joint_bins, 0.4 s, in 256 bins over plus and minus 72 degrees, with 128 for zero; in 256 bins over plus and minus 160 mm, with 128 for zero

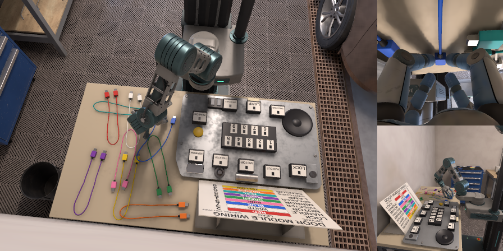R joints -2 32 29 120 29 65 94, 335 -162 31, -61 12 -78, -69 -57 45, 31, tips 0 -24 158, 26 0 158, 0 26 158, -26 0 158. Torso joints 594. Base. Camera 830 6 1074, -38 -3 -93, -11 99 1

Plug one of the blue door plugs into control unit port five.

128 128 129 127 128 128 128 0 128 137 120 112 128 116 128 112 117 144 128 117 128 128 128 128
